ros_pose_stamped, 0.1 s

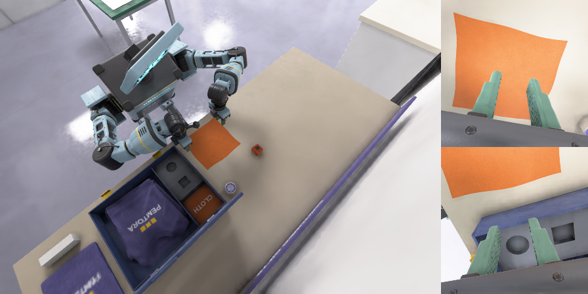R 498 -56 965, 0 -1 -100, 100 -4 0, 36. L 503 173 963, 0 0 -100, 100 -4 0, 33. Base. Camera 990 -182 1850, -37 25 -89, 66 75 -6
right_pose: {position: {x: 0.4976, y: -0.0563, z: 0.9651}, orientation: {x: 0.720, y: 0.694, z: -0.002, w: 0.006}}
right_gripper: {position: 0.0358}
left_pose: {position: {x: 0.5028, y: 0.1728, z: 0.9630}, orientation: {x: 0.720, y: 0.694, z: 0.000, w: 0.001}}
left_gripper: {position: 0.0333}
base: {forward: 0.0000, left: 0.0000, turn_left: 0.000}

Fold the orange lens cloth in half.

right_pose: {position: {x: 0.4980, y: -0.0569, z: 0.9648}, orientation: {x: 0.720, y: 0.694, z: -0.002, w: 0.005}}
left_pose: {position: {x: 0.5032, y: 0.1722, z: 0.9628}, orientation: {x: 0.720, y: 0.694, z: 0.000, w: 0.000}}
base: {forward: 0.0000, left: 0.0161, turn_left: -0.002}
